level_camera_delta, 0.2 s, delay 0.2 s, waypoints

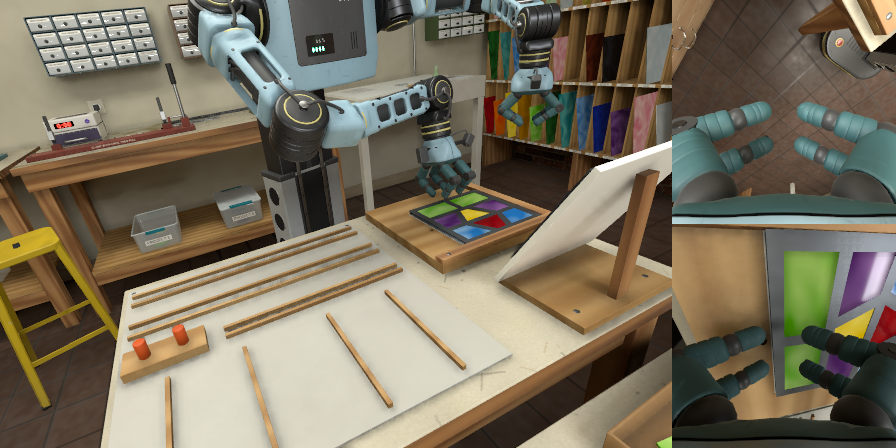R 202 331 748, 10 97 -20, 40 -23 -89, 28, tips 19 -22 109, 19 22 109, -19 22 109, -19 -22 109. L 427 232 883, 0 100 0, -94 0 35, 20, tips 19 18 109, 19 -18 109, -19 -18 109, -19 18 109. Base. Camera 1211, -6 43 90, 99 13 0

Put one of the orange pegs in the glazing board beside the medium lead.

R460480470501500501497t500502499i500499500m500498499r500500501 L499500500500499500501t500500500i500500500m500500500r500500500 B500500500
